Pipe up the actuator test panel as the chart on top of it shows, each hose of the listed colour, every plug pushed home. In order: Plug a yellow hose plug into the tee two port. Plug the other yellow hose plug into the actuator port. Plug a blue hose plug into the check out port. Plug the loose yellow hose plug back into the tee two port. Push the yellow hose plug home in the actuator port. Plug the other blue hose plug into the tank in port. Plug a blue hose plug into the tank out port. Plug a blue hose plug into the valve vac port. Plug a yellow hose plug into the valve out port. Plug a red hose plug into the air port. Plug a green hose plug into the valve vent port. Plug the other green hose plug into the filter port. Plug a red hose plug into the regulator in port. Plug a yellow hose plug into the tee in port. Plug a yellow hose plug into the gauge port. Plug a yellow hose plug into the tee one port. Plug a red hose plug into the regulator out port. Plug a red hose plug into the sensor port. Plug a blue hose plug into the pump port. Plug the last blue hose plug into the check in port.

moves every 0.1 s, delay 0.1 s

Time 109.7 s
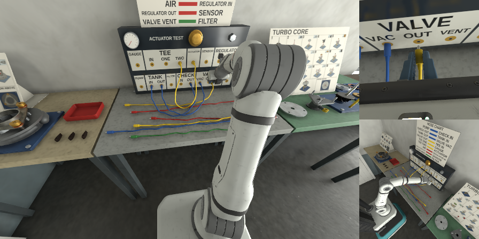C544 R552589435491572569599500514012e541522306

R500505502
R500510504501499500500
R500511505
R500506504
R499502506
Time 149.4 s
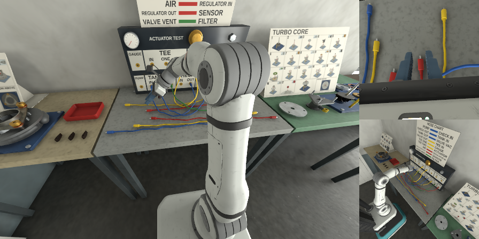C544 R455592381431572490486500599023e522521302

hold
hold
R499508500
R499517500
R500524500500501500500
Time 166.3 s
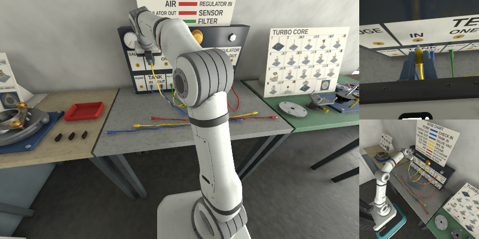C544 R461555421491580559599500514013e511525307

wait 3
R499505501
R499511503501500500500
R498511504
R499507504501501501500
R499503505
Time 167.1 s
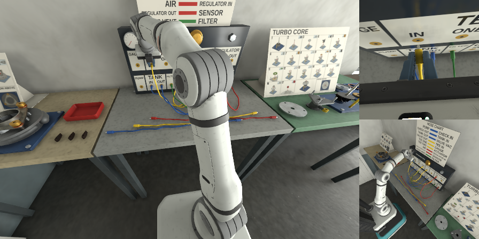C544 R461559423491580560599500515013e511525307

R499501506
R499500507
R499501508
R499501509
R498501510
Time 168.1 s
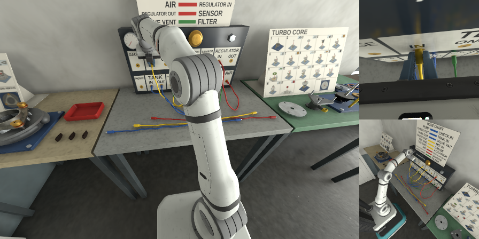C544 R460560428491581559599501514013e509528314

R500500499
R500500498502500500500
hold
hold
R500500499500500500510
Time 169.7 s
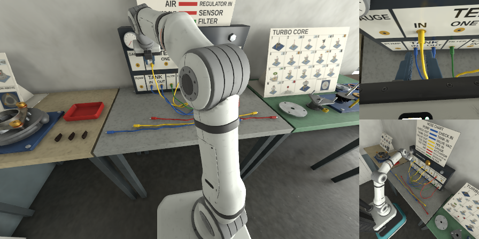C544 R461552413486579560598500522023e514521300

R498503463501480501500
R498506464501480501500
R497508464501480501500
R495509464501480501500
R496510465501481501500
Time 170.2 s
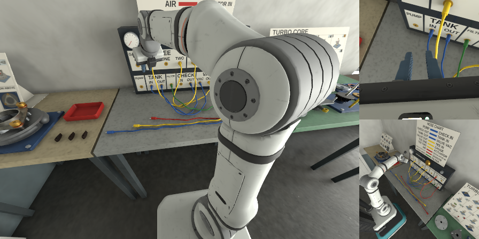C544 R460554393465576554584500555023e525515282

R496512466501481501500
R496513466501480501500
R496514467501480501500
R495515467500480502500
R494517467500480502500
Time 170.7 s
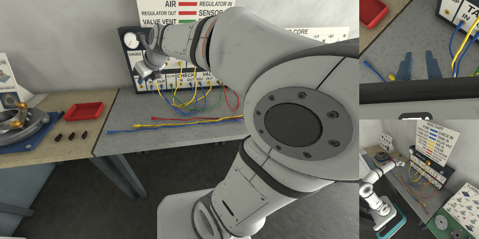C544 R457561376446574540559500580023e532514270

R495519469501480501500
R495521471501480501500
R494524473500480502500
R494526475500480502500
R494529478500480502500
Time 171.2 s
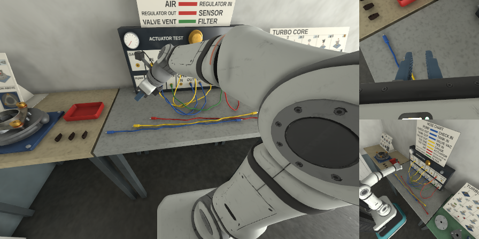C544 R454572360433571519527500596023e534514266

R494531482500480502500
R493534487500482501500
R493536490500486501500
R494532494500491501500
R496525498
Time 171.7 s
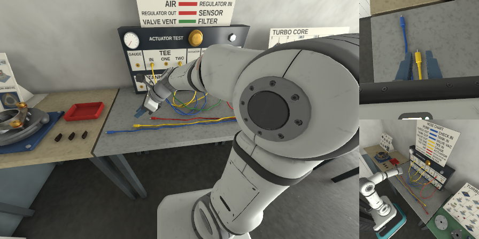C544 R451589352428569498497500600023e530514274

R498513500
R500504500
hold
hold
R495507499499499500500
R491514497
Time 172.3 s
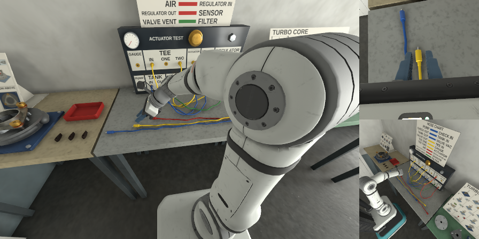C544 R450594352428569497495500600023e528515277

R490519497499499499500
R492519497500499499500
R495518499
R498513500
hold
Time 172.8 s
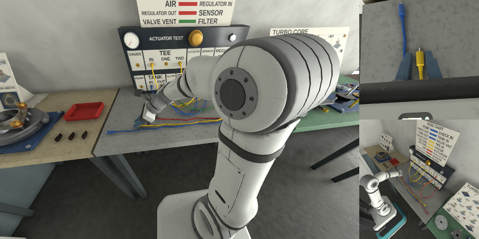C544 R446603351429570495493501600023e525515283

hold
R500500500
R500500500500500500477
hold
hold
hold
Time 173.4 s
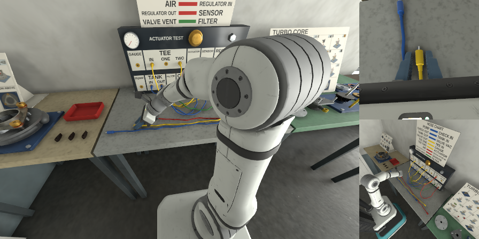C544 R446605351429570495493501600020e525516284

hold
hold
hold
hold
R500488500
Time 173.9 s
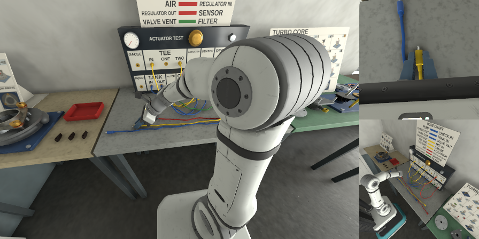C544 R446605351429570495493501600012e525516283

R500476501500501500500
R500467506500506500500
R499464513500512500500
R499466517500516500500
R499471519501518500500
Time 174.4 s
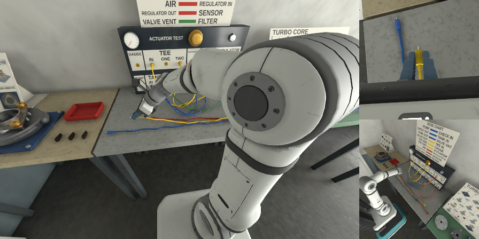C544 R446591355429570503505501600012e528515277

R498475522501520500500
R498475524500520500500
R499477524500520500500
R499477525501520500500
R499478526501520500500
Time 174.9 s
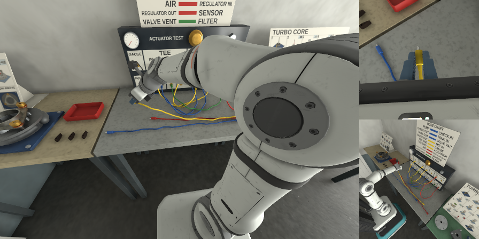C544 R445578366434570528540501592012e530514272

R498479527500519500500
R498481527500519500500
R499481527500520499500
R499481528500520499500
R498482529500520500500
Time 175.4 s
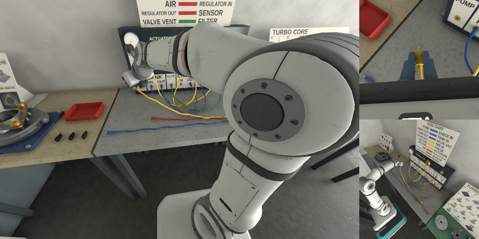C544 R444567381449571549569500572012e528514275

R498483529500520500500
R498484529500520500500
R498485530500520500500
R498487531501520500500
R498489531501520500500
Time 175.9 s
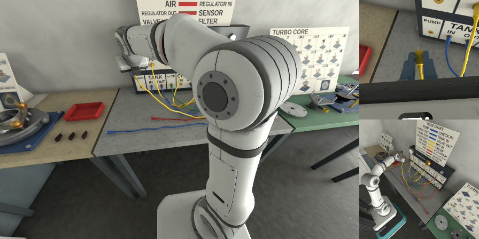C544 R443558398472571564592500540012e518517287

R497491532500519500500
R496494535500516500500
R496498537500513500500
R497501531
R497503523501503500500
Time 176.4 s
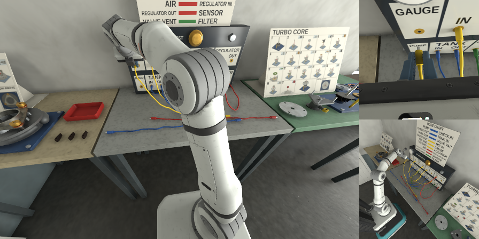C544 R441555414489572569599500515012e507523300

R499502512
hold
hold
hold
hold
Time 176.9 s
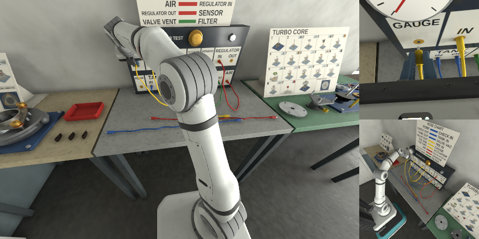C544 R441556419490571570599500514012e504526305

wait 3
R500504502
R500508503501501500500
R500508505
R499505504501501500500
R499502506
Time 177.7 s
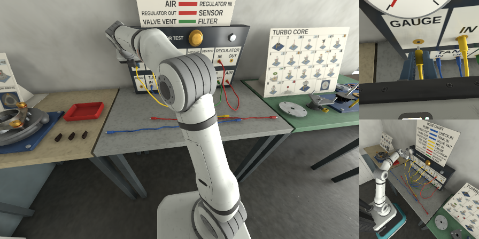C544 R441559420491570571599500513012e504526305

R499501507
R500500508
R499501508
R498501509
R498502510
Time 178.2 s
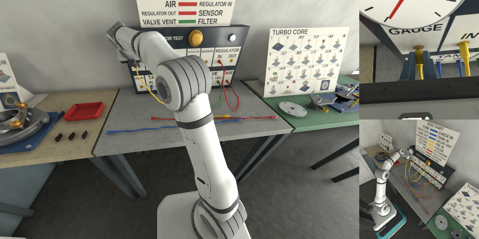C544 R440559424491570571599499513012e502528309

R498502512
R497502514
hold
R498502510
hold
hold
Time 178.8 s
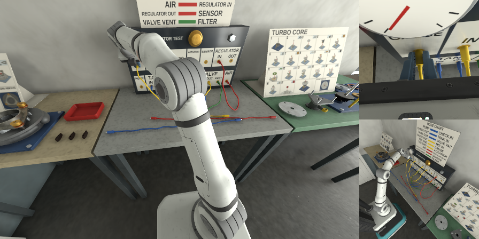C544 R440559426492571570599499513012e501530312

R499501504
R499500499
R500500498
hold
hold
R499500498499500500511
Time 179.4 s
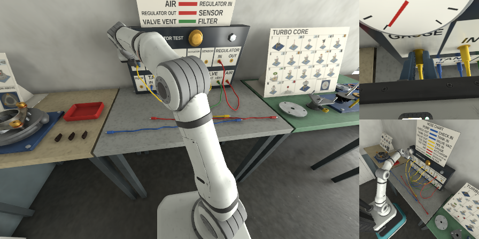C544 R440559425491570571599499513012e502529309

hold
hold
hold
hold
hold
R502491492
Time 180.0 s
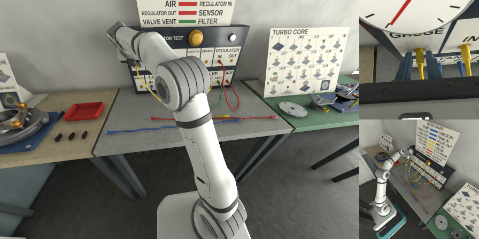C544 R440560424491570571599500513023e502529309

R505483483
R513478473501502501500
R523481468500505501500
R534488467500510500500
R542497470499515499500
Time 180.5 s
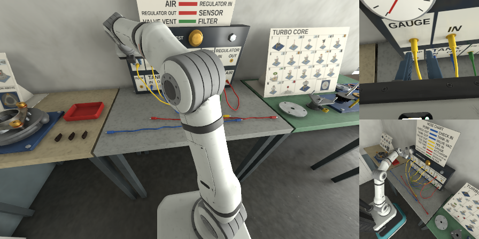C544 R445552414493570571600500510023e507523300

R545505475499519499500
R545509479499520500500
R545512481500520500500
R545513482500520500500
R545514483499520500500
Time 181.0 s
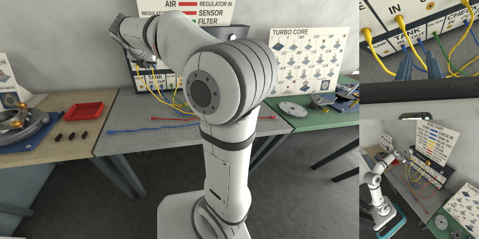C544 R468554401515570570598500478023e517517287

R545515484499520500500
R545515484499520499500
R544514483499520499500
R544514484499520500500
R545515484500520500500
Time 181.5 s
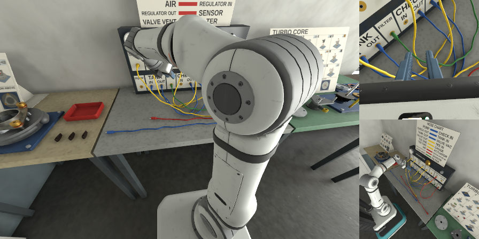C544 R494563392541571558582500442023e524515281

R545515484500520500500
R544514483499520500500
R544514483499520500500
R544514483499520500500
R545514484500520500500
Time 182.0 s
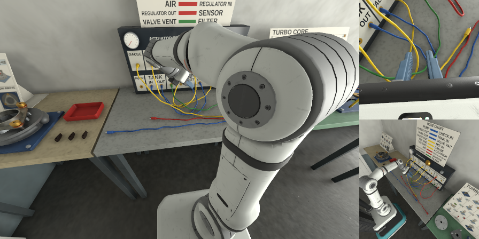C544 R516570384557571541559500419023e527515279

R544515484500520500500
R543516484500520500500
R543516484499520500500
R543519484499519500500
R543521485500519500500
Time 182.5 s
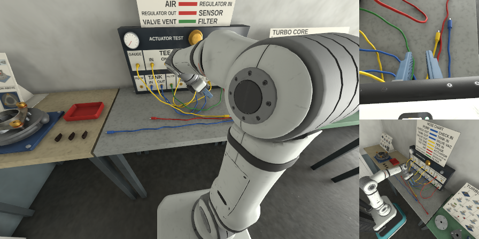C544 R539578376567572518526500403023e529515279

R539525487500515500500
R534527490500510500500
R524526493500505500500
R514521497500502500500
R506512499
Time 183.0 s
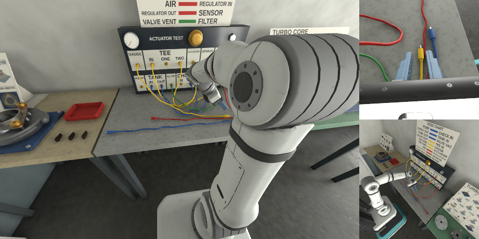C544 R558591369569572502503500400023e531515282

hold
hold
hold
R503506501500500499496
R507512501500501499500
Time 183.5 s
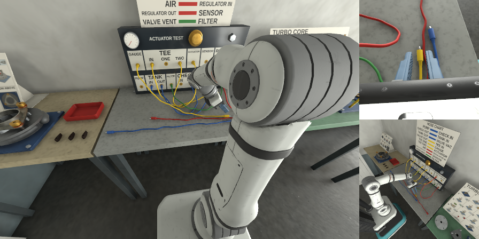C544 R560594369569572501502500400023e531515283

R508516500
R507516500
R505513500
R502510501
R500505506
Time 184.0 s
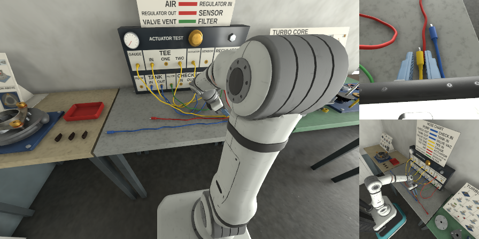C544 R563602370570571501501500400019e531516287

R500502511
R500502509
R500504504
R500506501
R500508501500500500480
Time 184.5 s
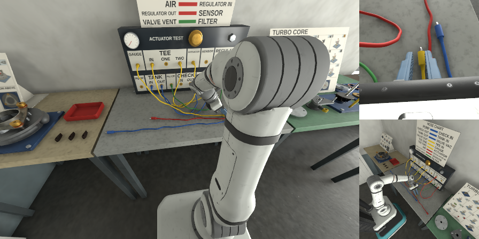C544 R563603373570571500501500400020e531517291

hold
R500501500
hold
hold
hold
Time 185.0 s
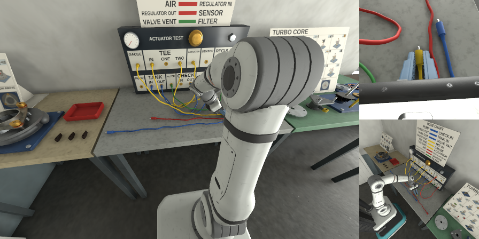C544 R563605373570571500501499400013e531517292

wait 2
R500489500
R498477501500499500500
R491466504500495501500
R484462507500490500500
R478465510500486500500
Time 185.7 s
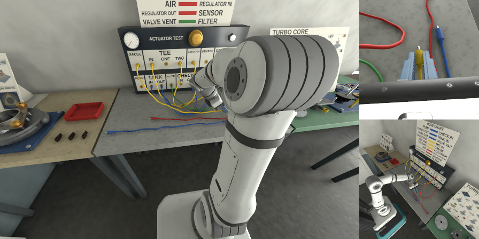C544 R561595374569572504506500400013e531516285

R475472512500483500500
R472477513500481500500
R471479513500481500500
R470481514500481500500
R469483515500481500500
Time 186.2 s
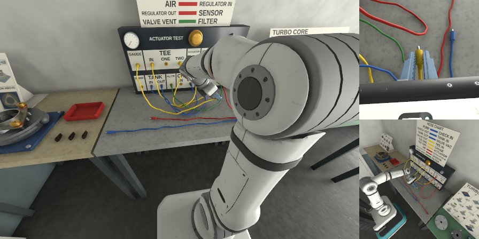C544 R548582379566572524534499406013e530515278

R468484514500481500500
R468484514500481500500
R468485515500481501500
R468486515500481501500
R468486515500480500500
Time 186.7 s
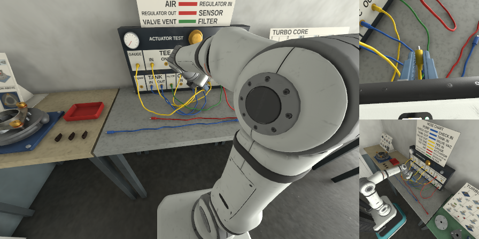C544 R531573387554572544564499423013e530514275

R468485515500480500500
R468485514500481501500
R467486515500481501500
R467486515500481500500
R468486515500481500500
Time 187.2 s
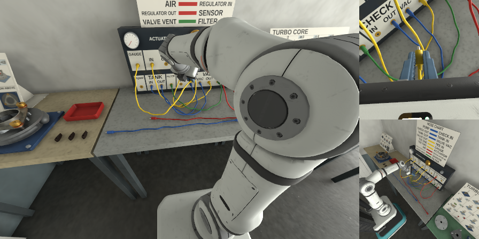C544 R514565395535572560587499451013e530514274

R468486516500481500500
R468487517500481501500
R469488519500480501500
R470488521500480500500
R471490524500481500500
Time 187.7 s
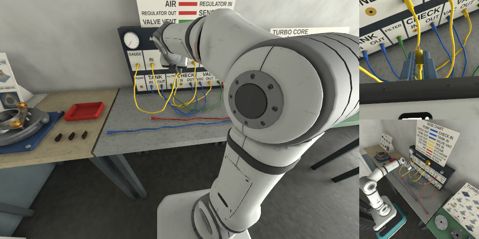C544 R497558404512572568599499484013e528515278

R472493527500482500500
R475496531500485501500
R480499534500490501500
R487502530500495500500
R494504522
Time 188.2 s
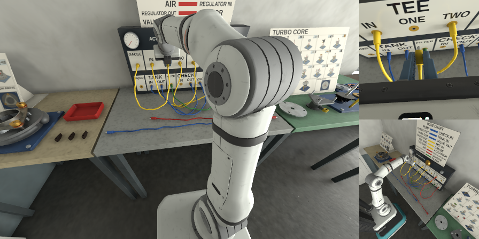C544 R483555419492573568599500512013e523518292

R498502511
hold
hold
hold
R500500500
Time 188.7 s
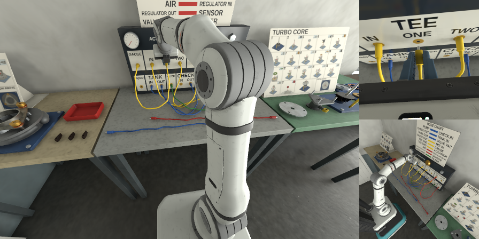C544 R481556425491572568599499514013e521520298

hold
hold
hold
hold
hold
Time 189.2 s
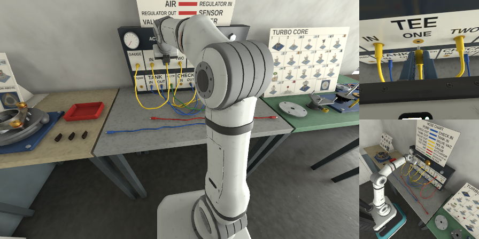C544 R481556425491572568599499514013e521520298

R500504502
R500508504501499500500
R499508506
R499504505
R499502506
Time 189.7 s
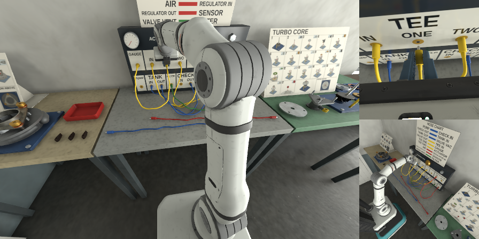C544 R481559427490572569599499515013e521520299

R499501507
R499500507
R499500507
R499501509
R498502511501500501500
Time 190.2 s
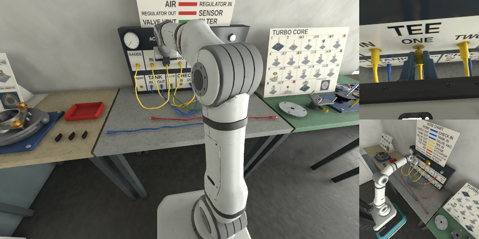C544 R481559429491572569599499515013e520521302

R498502513
R498502515
hold
hold
R499501505
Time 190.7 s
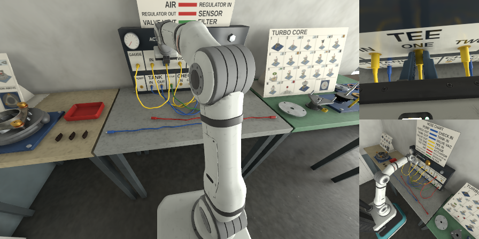C544 R480559432490573567599500515013e519522306

R500500499
R500500498
hold
hold
R500500498500500500510
hold
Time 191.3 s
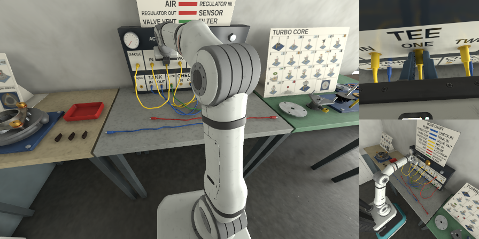C544 R481559431490571569599500515013e520521303

hold
R500499499
hold
hold
hold
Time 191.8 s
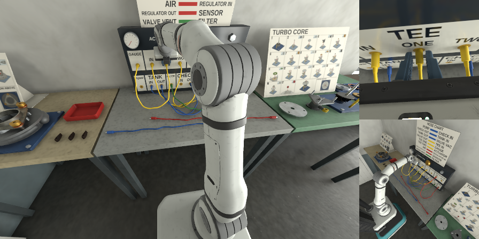C544 R481559430490571569599500515023e520521302

hold
R501492492
R504484483
R512478473500501500500
R522481469499503500500
R534487468499508500500
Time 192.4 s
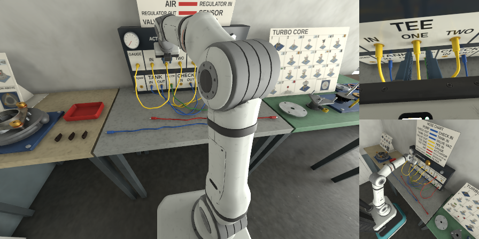C544 R486552420491571569599500513023e524518293

R543495469500513500500
R547503473500516500500
R549507476500518500500
R549511479499520500500
R550513480499520500500
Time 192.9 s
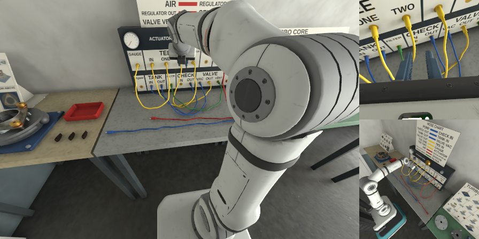C544 R507553408508571570599500488023e529515279

R550514482500519500500
R550514482500519500500
R550514482499520500500
R550515482499520499500
R550514482500520499500
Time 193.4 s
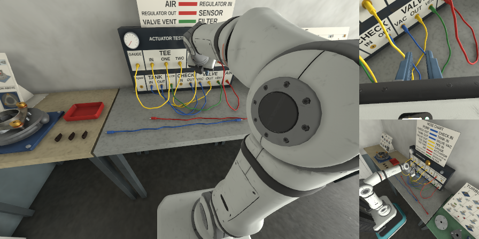C544 R534560398531572562589501454023e532514270

R550514481500520500500
R550514481500520500500
R550514482500519500500
R550514482499519500500
R550514482499520500500
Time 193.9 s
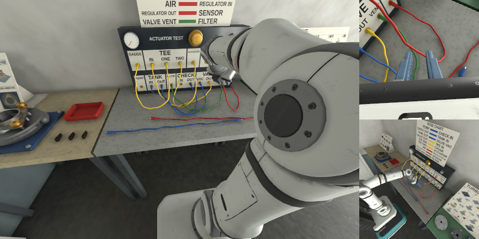C544 R560567388551572548568501426023e533514267

R550514482499520499500
R550514481500520499500
R550514481500520500500
R550514482500519500500
R550516483500519500500
